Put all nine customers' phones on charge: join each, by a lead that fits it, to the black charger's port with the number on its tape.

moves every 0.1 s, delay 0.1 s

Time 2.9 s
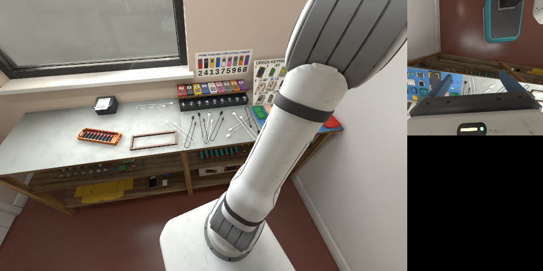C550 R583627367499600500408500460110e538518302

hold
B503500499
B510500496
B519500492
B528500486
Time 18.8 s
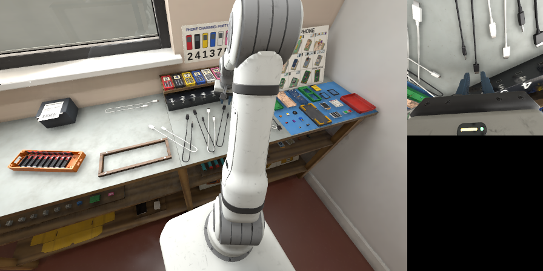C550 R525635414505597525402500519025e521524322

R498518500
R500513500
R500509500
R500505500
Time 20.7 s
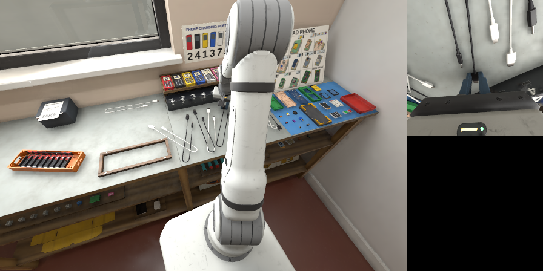C550 R524643415505596526402500520015e521526327

R503472500500498500500
R509467502500492500500
R516474505500486500500
R521486507500483500500
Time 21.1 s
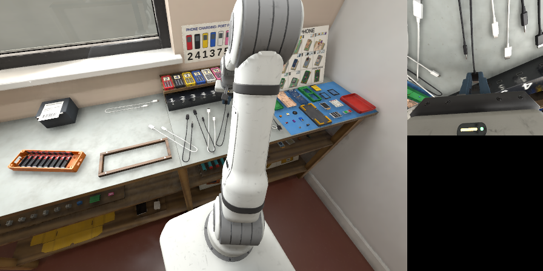C550 R527633415504597526401500513015e521524323

R522495507500481500500
R523501508500481500500
R523503509500481500500
R519506512500483500500
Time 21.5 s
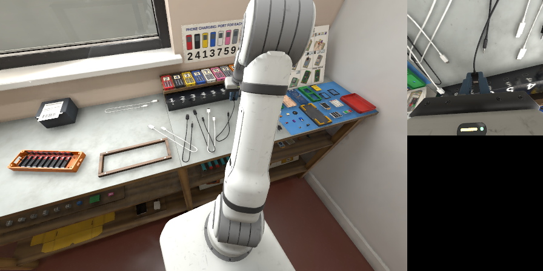C550 R536631418496596526401500487015e526525323

R513510518500486500500
R505513520500491499500
R499512518
R496507511
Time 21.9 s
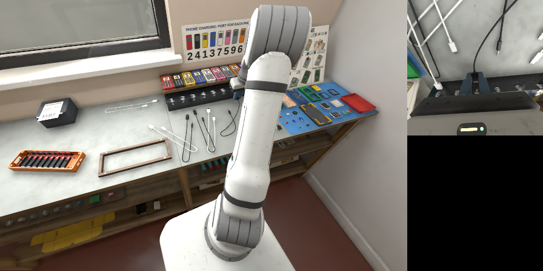C550 R540635425492597525405500470015e530529331

hold
hold
hold
hold
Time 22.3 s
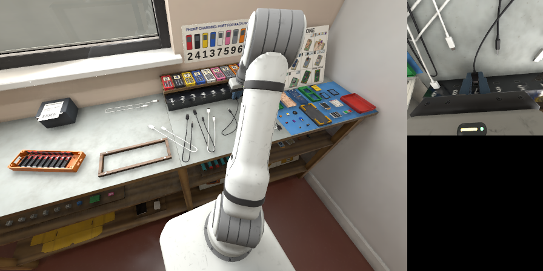C550 R540636427493596525405500470015e530531333

R499500504
R497501509
R497501511
R497500511
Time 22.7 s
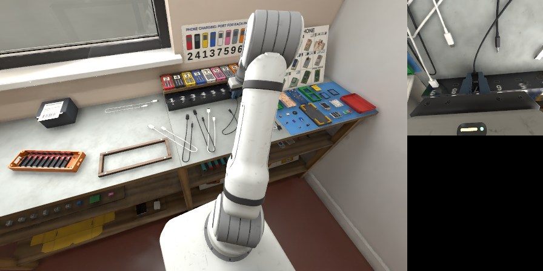C550 R539637429493597525405500470015e530532334

R497499510
R496499512
R496499511502500501500
hold
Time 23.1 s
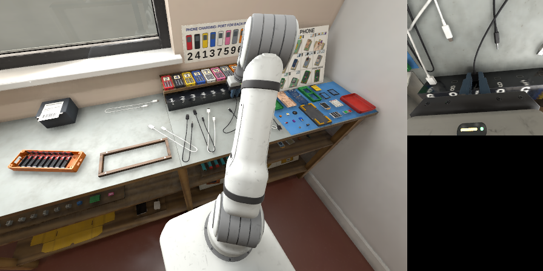C550 R538637432493597523405500470015e529534338

hold
R499500503
R501500499
R501500498
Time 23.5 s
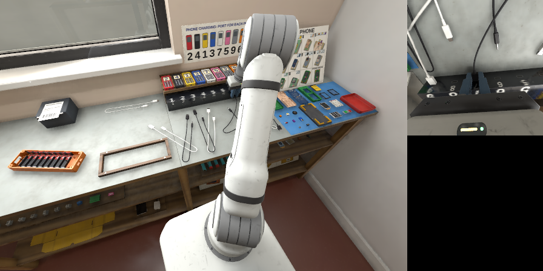C550 R538637432492597524405500470015e530534337

R501500498
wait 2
R501500498499500500514
R501500498499500500510
hold
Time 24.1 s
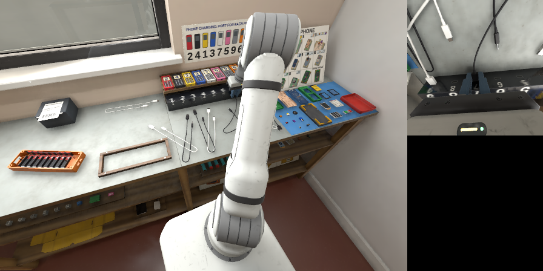C550 R538637432491596525405500469015e530533336

hold
hold
hold
R499493498
R497481495
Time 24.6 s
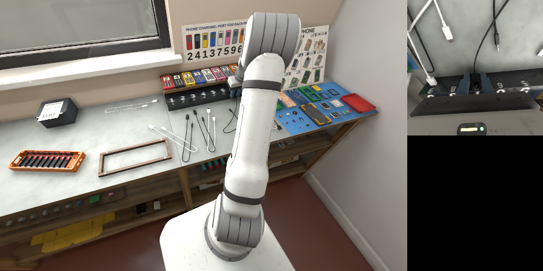C550 R538637431492596525405500470025e530533336

R487476489
R471481482
R457490477
R452494476
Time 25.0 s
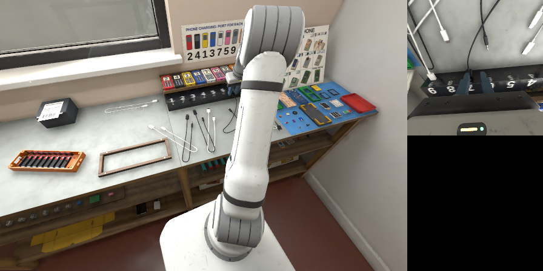C550 R533630427492596525405500470025e527529330

R451496476
R451497476
R451497475
R452496475500499500500
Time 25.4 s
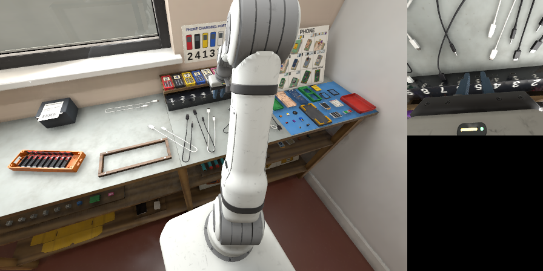C550 R513628417492596525405500470025e519523321

R453498476
R455503478
R464511483
R480518490
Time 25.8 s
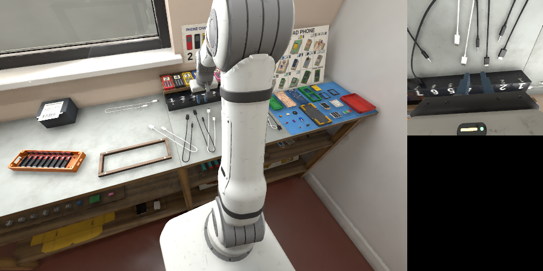C550 R494627407492596525405500469025e513521314

R493518496
R499510499
hold
R500499500
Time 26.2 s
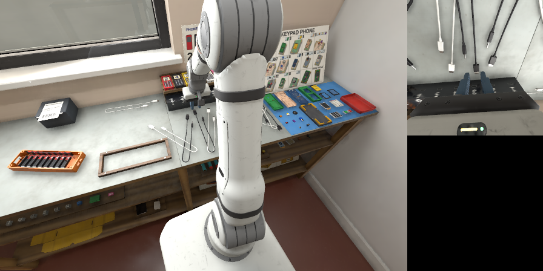C550 R488633404492597525405500469025e511521316

hold
hold
R499509501500501500500
R497518502500502500500
R497522501499502500500
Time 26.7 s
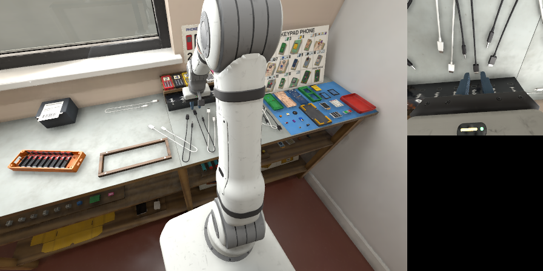C550 R488634405492596525405500469025e510522317

R499518500
R500513500
R500509500
R500504500
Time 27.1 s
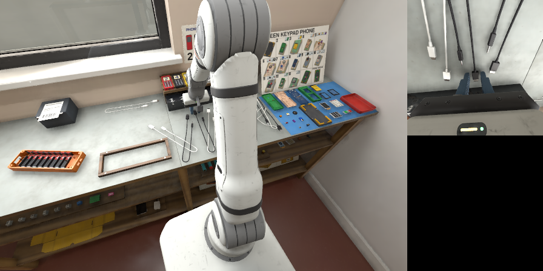C550 R487642405493597524404500471025e509524321

hold
hold
R500502500500500500475
hold
hold
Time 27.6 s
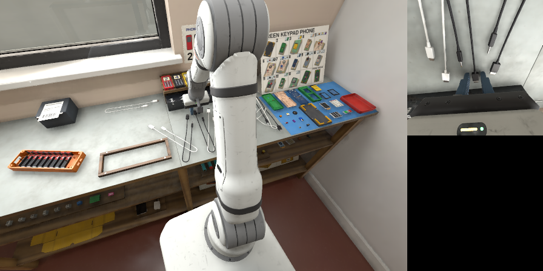C550 R487643405492597525404500471024e509524322

hold
hold
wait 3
R501488500
R502475500
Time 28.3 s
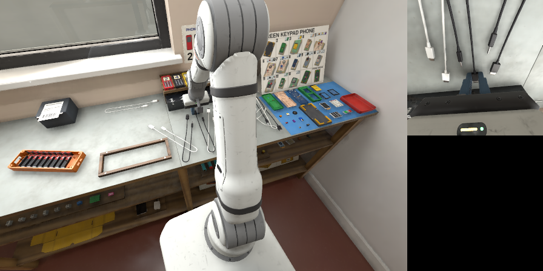C550 R487643405492597525404500471015e509524322

R504473504501499500500
R504484510
R501499516500499500500
R498507516
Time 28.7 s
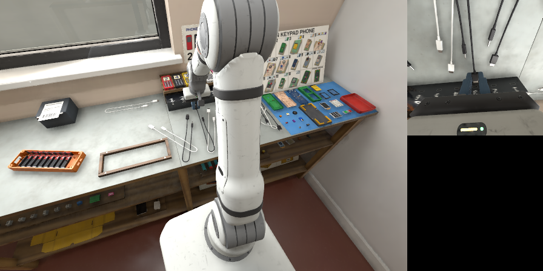C550 R489634407492596525405500470015e510522318

R497507511
hold
hold
hold
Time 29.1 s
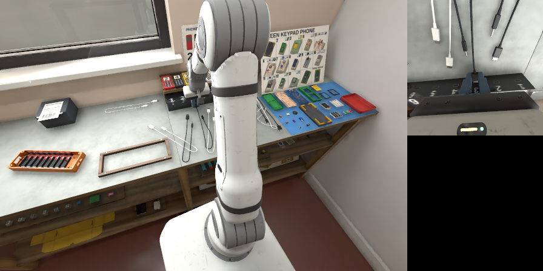C550 R488636411492596525405500470015e509525322

hold
R499500504
R498500507
R497500510
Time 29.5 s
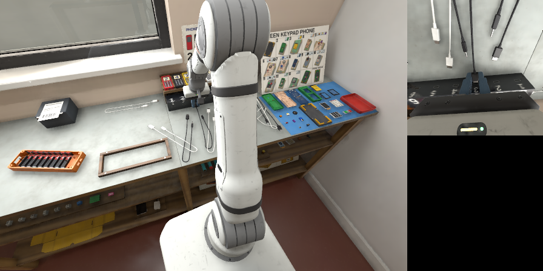C550 R488636412492596525405500470015e509525323

R497500509
R497499510
R496499512
hold
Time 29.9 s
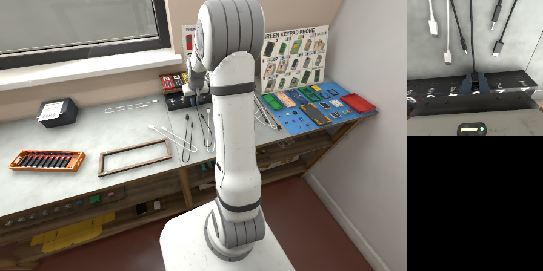C550 R487637415492597524405500470015e509526326

hold
hold
R499500503
R500500499
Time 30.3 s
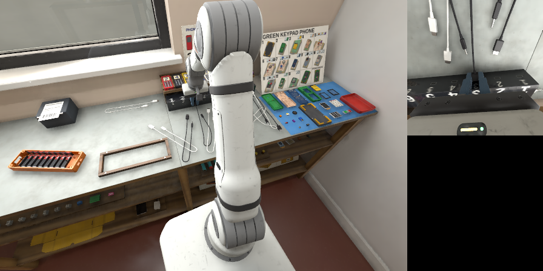C550 R486637415493597523405500470015e508527327

R501500498
hold
hold
R501500498499500500514
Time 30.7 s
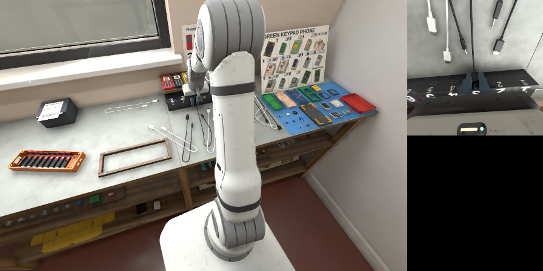C550 R487637415492596526405500470015e509526325

R501500498499500500510
hold
hold
R500498499
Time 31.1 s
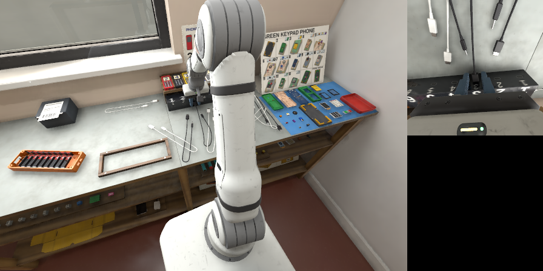C550 R487637414492596525405500470025e509526325

R503486497500501500500
R508475494500504500500
R519475490500510500500
R529484488500515500500
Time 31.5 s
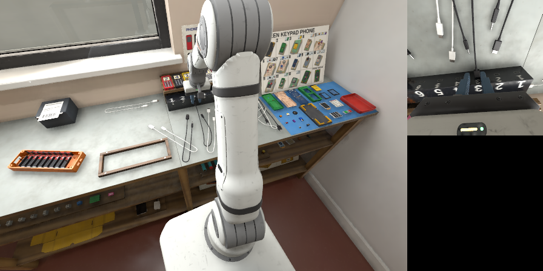C550 R489630413493596525404500473025e510524322

R534494487500518500500
R533500488500518500500
R523511492500513499500
R511519496
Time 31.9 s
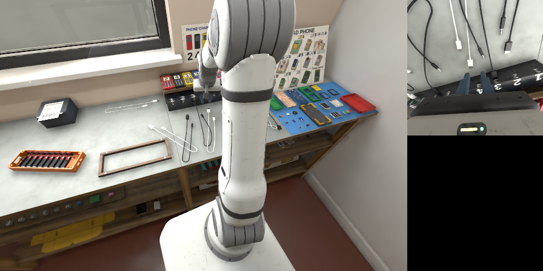C550 R502628408499596526400499497025e514521315

R503516499499502500500
R501506500
R501500500500500500500
hold
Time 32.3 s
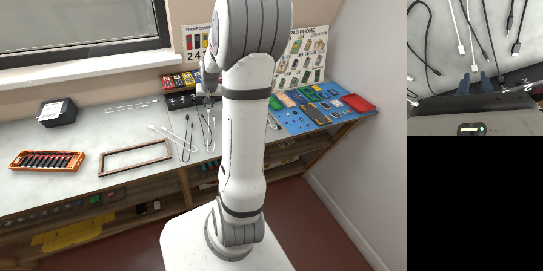C550 R504633407500597526400500501025e514522317

hold
R500508500
R501517499
R501521499
R501518499
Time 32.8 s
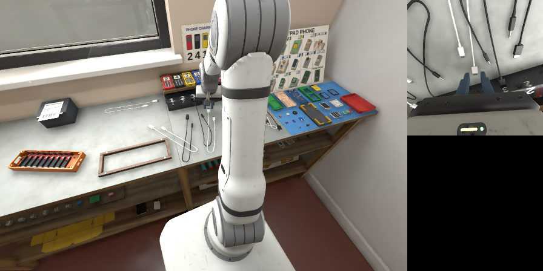C550 R504637407500597526400500500025e514522319

R500513500
R500510500
R500505500
hold
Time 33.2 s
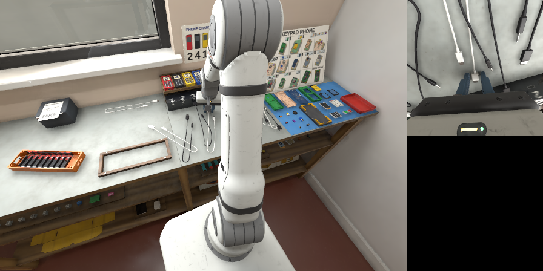C550 R504643407500597526400500500025e514524322

hold
R500501500500500500475
hold
hold
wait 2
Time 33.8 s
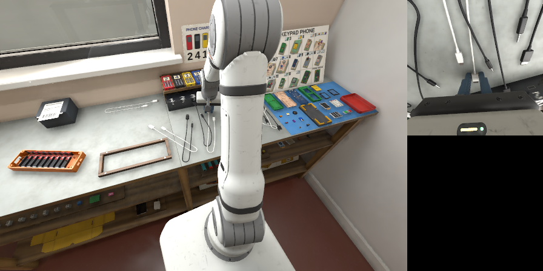C550 R504643407500597526400500500016e514524322

hold
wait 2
R500489500
R502477500500498500500
R508469502500493500500
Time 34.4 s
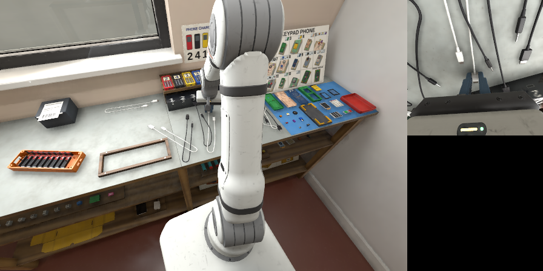C550 R504640407500597526400500500015e514524321

R515472505500489500500
R520484507500485500500
R522496509500484500500
R518506514500486500500
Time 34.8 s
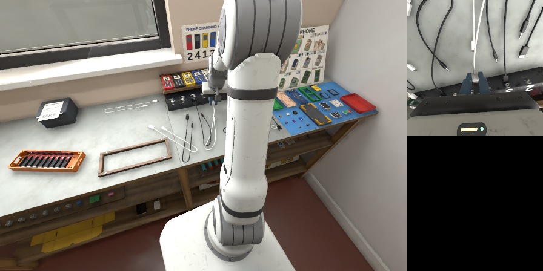C550 R510631409495597526401500483015e517521317

R511511520500489499500
R503513520500493499500
R499512517
R498506510
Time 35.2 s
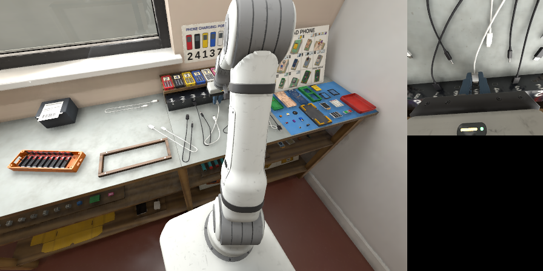C550 R514636417492597524405500470015e519525324

R499502504
hold
hold
hold
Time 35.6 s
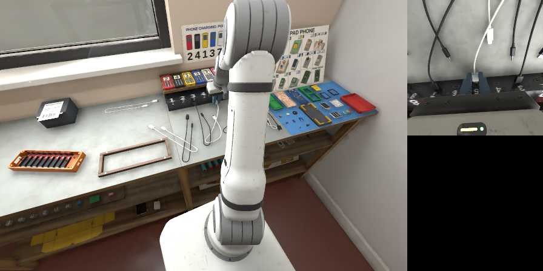C550 R514637419492597525405500470015e519526327

R499499504
R498499508
R497500510
R497500510
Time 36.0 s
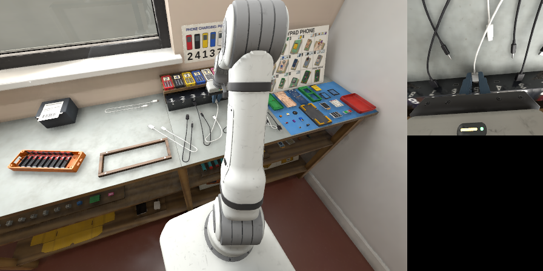C550 R513637421492597525405500470015e519527328

R497499511
R496499511
R497499510
hold
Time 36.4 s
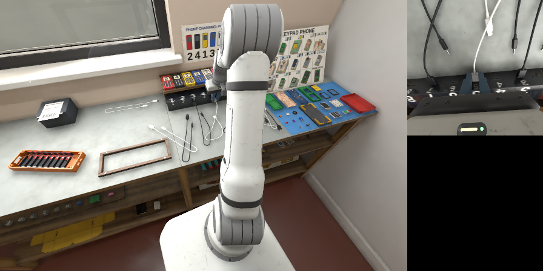C550 R512637423493597523405500470015e519529331

hold
R499500502
R500500498
hold
R500500498
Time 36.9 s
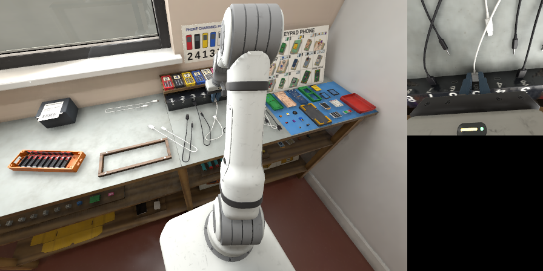C550 R512637423492597525405500470015e519528330

hold
hold
R500500498500500500514
R500500498500500500510
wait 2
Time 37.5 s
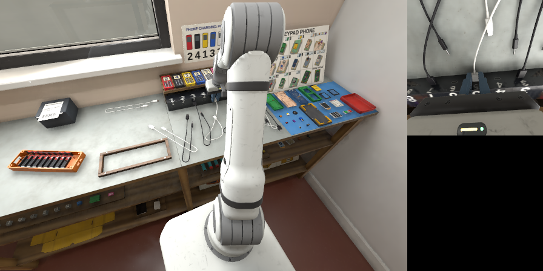C550 R513637423492596526405500470015e519528330

hold
hold
R500493498
R499482495
R490476487500502500500
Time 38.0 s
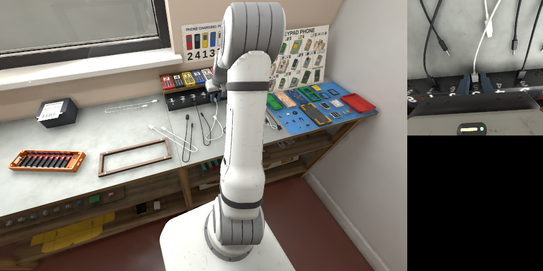C550 R513636422492596525405500470025e519528329

R475481478500506500500
R463489472500508500500
R458493470500509500500
R458495469499509501500
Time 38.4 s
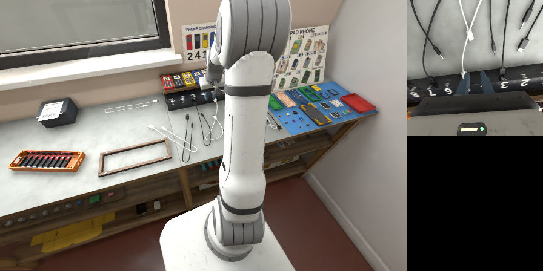C550 R504629415494596526403500476025e516523320

R458496469499509501500
R460499470500509500500
R461503472500509500500
R470510478500507501500
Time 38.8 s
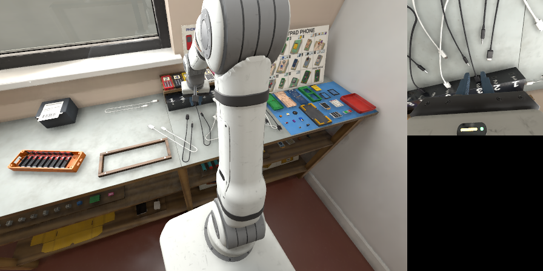C550 R487627402498596526401500489025e510519311

R483518488
R494517495499501500500
R498510499
hold
